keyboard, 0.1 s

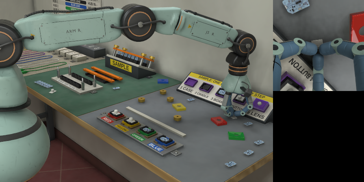R 329 519 1115, 0 100 0, -93 0 37, 6, tips 0 -11 134, 9 5 134, -11 6 134. Base. Camera 1327, 0 36 93, 100 0 0

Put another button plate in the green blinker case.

> r4 x6 middle 1 -1 -1
